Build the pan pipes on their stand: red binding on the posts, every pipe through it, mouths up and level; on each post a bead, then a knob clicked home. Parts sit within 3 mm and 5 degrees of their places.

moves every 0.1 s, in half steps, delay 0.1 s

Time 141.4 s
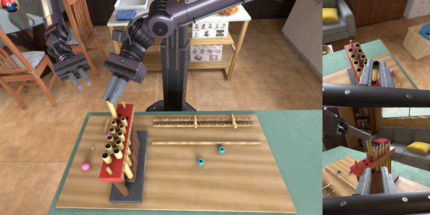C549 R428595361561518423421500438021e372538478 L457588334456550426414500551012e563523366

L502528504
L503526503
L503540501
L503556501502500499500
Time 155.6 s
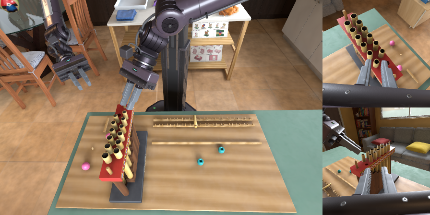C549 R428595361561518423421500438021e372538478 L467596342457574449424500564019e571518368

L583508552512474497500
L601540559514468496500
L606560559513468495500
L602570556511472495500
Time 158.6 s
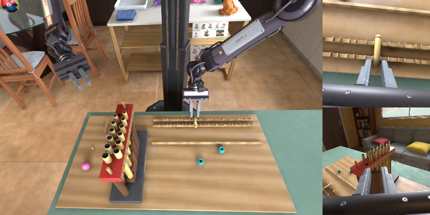C549 R428595361561518423421500438021e372538477 L528660376499587450400500502019e586546384

hold
hold
hold
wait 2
L501484502
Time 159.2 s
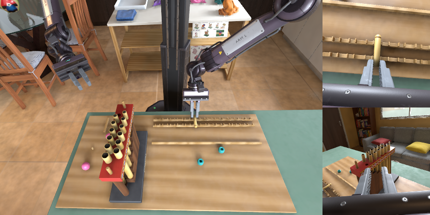C549 R428595361561518423421500438021e372538477 L528660376499587450400500502011e586546384

L499464503499498503500
L492432497497488508500
L481402491496476517500
L464392483493458534500
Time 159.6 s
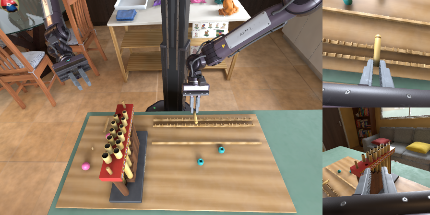C549 R428595361561518423422500438021e372538477 L526649375498586449400495496011e590542384

L450396476490442548500
L440404471490436554500
L435410469491436556500
L429414465494436557500
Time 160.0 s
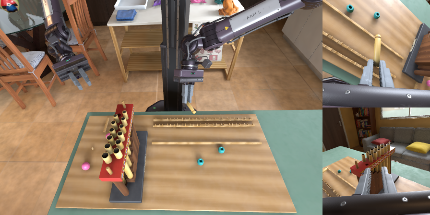C549 R428595361561518423421500438021e372538477 L515627370492581442419461457011e598539390

L423416463495440561500
L421418462496440562500
L417416457496442562500
L417422459497444564500
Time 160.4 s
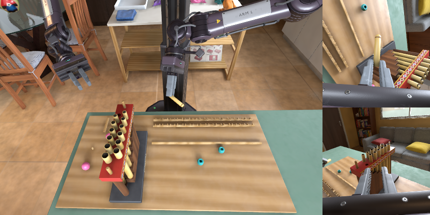C549 R428595361561518423421500438021e372538477 L495607360484573433479431430011e593552393

L415428458498446566500
L417434459501448569500
L421440462504450570500
L427446466504452570500
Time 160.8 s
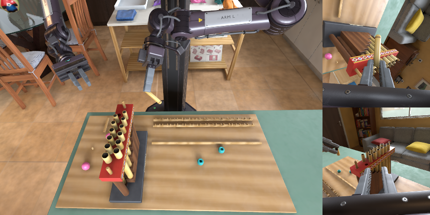C549 R428595361561518423421500438021e372538477 L477592351478564426544439434011e578555385

L432454468506454571500
L437464470507456573500
L444474476508460570500
L455488480506468560500
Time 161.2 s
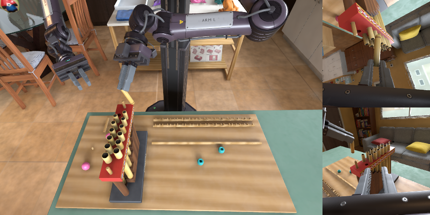C549 R428595361561518423421500438021e372538478 L462584343472554421587479455011e564555379

L468502486506476545500
L484508494502486525500
L496512500500496511500
hold
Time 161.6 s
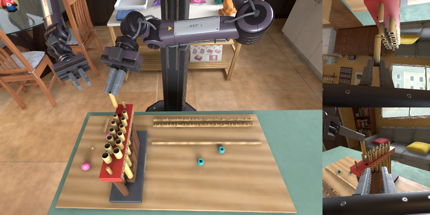C549 R428595361561518423421500438021e372538478 L457586341469549419594501465011e559557379

hold
hold
hold
L503514503501500497500
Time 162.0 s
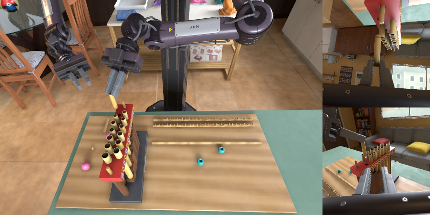C549 R428595361561518423421500438021e372538478 L457586341469549419594501465011e559557380

L503530503
L503534503501500497500
L503530503
L503528503
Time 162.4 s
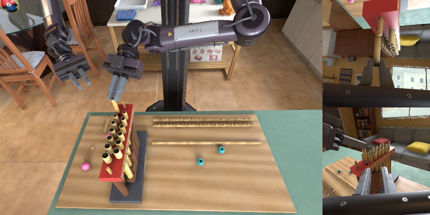C549 R428595361561518423421500438021e372538478 L457593341470551419594499465011e559560381

L502526504
L503530503
L503536503
L503532503
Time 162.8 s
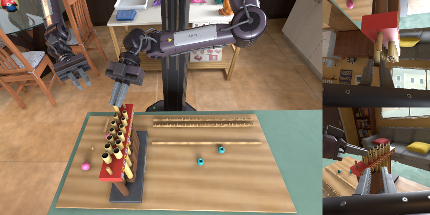C549 R428595361561518423421500438021e372538478 L457599341470551419594499465011e559562383

L503524503
L503512501
hold
hold
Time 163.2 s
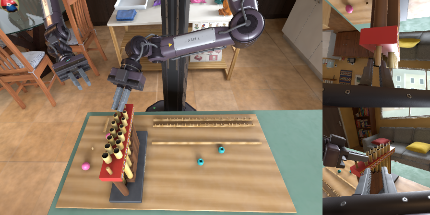C549 R428595361561518423421500438021e372538477 L457604341470551419594499465011e558564384

L503500503500500500510
L503500503500500500507
hold
hold
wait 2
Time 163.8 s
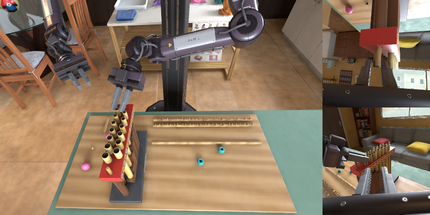C549 R428595361561518423421500438021e372538477 L457604341470551419594499465018e558564384

L503492503
L504482509
L506466515
L509450522
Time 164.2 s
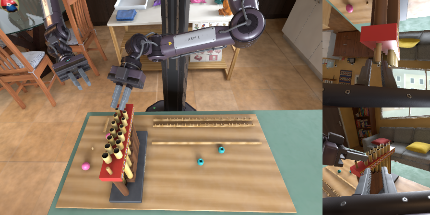C549 R428595361561518423421500438021e372538478 L458600343470551419594499465018e558562383

L523448523498506490520
L543460519494516470500
L561480511490524452500
L573502504490534437500
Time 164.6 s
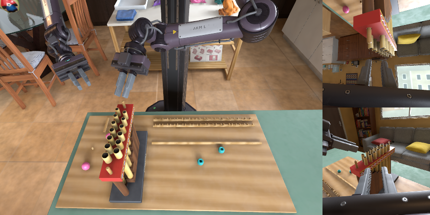C549 R428595361561518423421500438021e372538478 L466592346472554420587478455028e565553378

L580518499490540430500
L587528495490542430500
L593534493492544430500
L598542491494546431500
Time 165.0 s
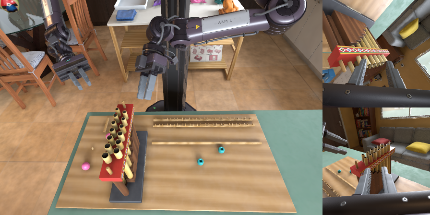C549 R428595361561518423422500438021e372538478 L484598344478562424545437436038e585553388

L603550491495548433500
L606556489495548433500
L607558485498550434500
L607562485499552435500e544442512
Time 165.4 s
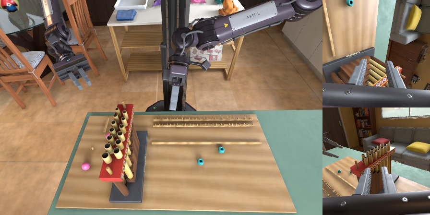C549 R428595361561518423421500438021e372538477 L507610341485569429483428433038e601547398

L605566486501552436500
L602566485501552436500
L597568487504556438500
L590566488505558439500
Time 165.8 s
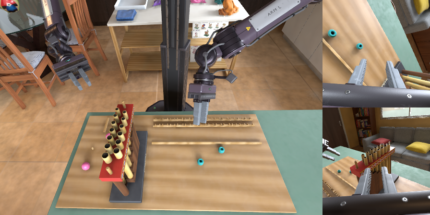C549 R428595361561518423421500438021e372538477 L530625338492575435427451452038e607537400

L582566489505558441500
L576570489508558442500
L563572490507552451500
L549572492506540463500
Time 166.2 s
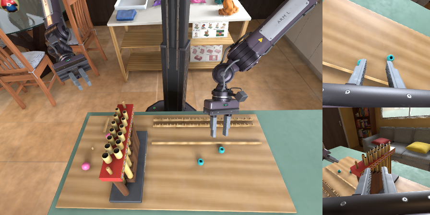C549 R428595361561518423421500438021e372538477 L545638335498580441402486484038e608535400

L532558497503526477500
L513536501502512490500
L502518504
L500506504
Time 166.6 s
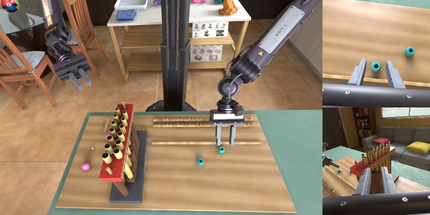C549 R428595361561518423421500438021e372538477 L551650334500582443400500500038e605540398

hold
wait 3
L498498501
hold
L499498503
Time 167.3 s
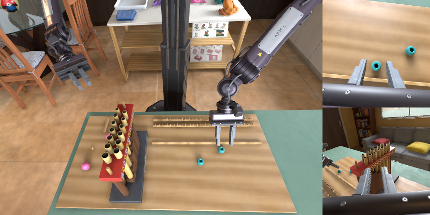C549 R428595361561518423421500438021e372538477 L550650334500582443400500500038e605540398

hold
hold
L500518500
L499536498498500501500
L500544500
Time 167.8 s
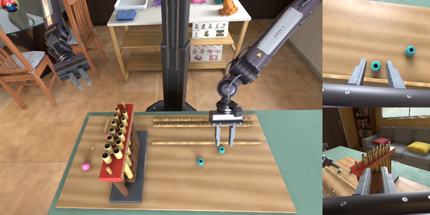C549 R428595361561518423421500438021e372538477 L550653334500582443400500500038e603543398

L500542500
L501532502
L502518504
L500506504
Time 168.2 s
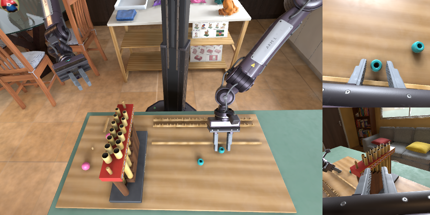C549 R428595361561518423421500438021e372538477 L550661334500582442400500500038e600548397

hold
hold
L500500500500500500494
hold
hold
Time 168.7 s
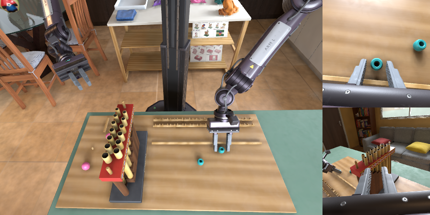C549 R428595361561518423421500438021e372538477 L550662334500582442400500500038e600548397

hold
L501498502500500500494
hold
L501498502500500500494
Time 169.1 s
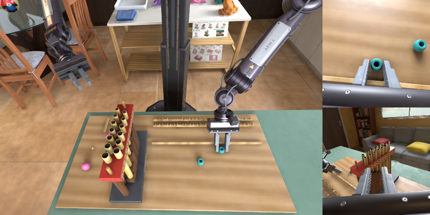C549 R428595361561518423421500438021e372538477 L550662334500582442400500500026e600548397

hold
L501498502500500500494
hold
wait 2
L501486502
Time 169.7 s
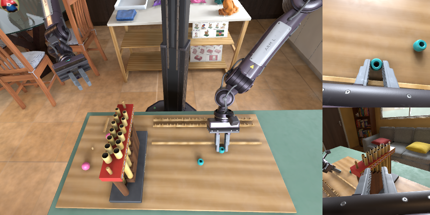C549 R428595361561518423421500438021e372538477 L550662334500582443400500500023e600548397

L499468503
L487434505500504500500
L471406508500508500500
L446396510502514499500
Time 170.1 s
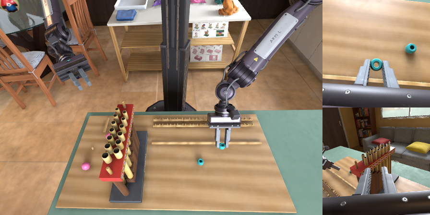C549 R428595361561518423421500438021e372538477 L547648334498582443400500503023e605540398

L424398515504520498500e506466489
L409404517504522498500
L401412518502524499500
L398420520502524499500
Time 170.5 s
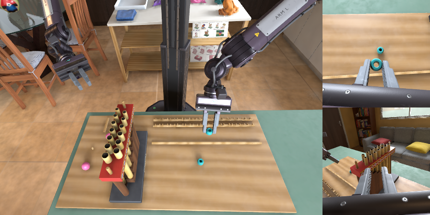C549 R428595361561518423421500438021e372539477 L531630337491583445401500517023e606535397

L396422521500522500500
L394426521500520500500
L392430522502520499500
L389434521502522499500
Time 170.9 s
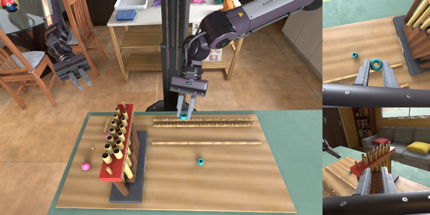C549 R428595361561518423421500438021e372538477 L504611342481583448406500535023e594540387

L388438522500522500500e411518444
L386440523498524501500
L384444523498526501500
L385456525498528501500
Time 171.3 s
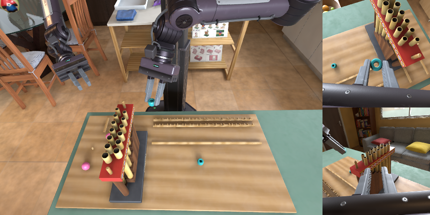C549 R428595361561518423421500438021e372538477 L479598347471583452415500552023e574543376

L388466524498528501500
L423490518498522501500
L459512511499512503500
L489520505
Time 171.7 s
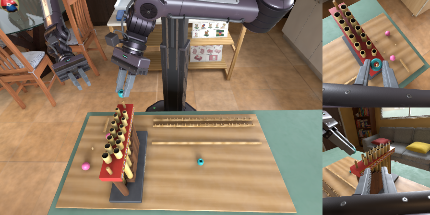C549 R428595361561518423421500438021e372538478 L461595350464582456423501564023e561544372

L503520503
hold
L503502501
hold
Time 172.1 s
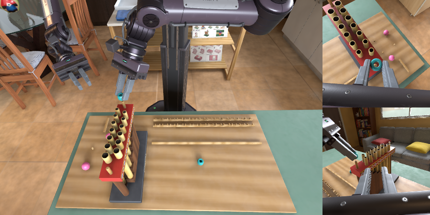C549 R428595361561518423421500438021e372538478 L460598350463582456424500565023e562546373

hold
L503498501
hold
L505498502
L507498501
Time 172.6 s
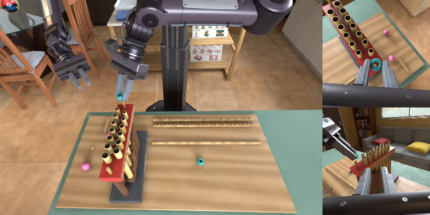C549 R428595361561518423421500438021e372538478 L460598350463582456424500565023e562546373

hold
hold
hold
L501504502496500502500
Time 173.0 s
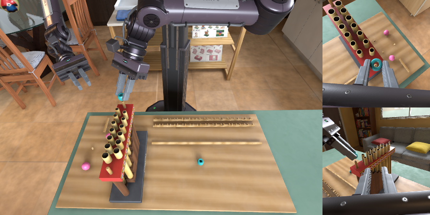C549 R428595361561518423421500438021e372538478 L461598350463582456424500565023e562546373

L501510502495500504500
L503514501
L503514501
L503512501
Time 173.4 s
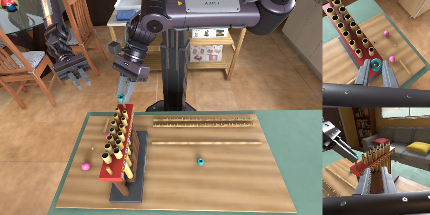C549 R428595361561518423421500438021e372538478 L460601350462580455424500565023e564547374

L503508503
hold
hold
L503500501
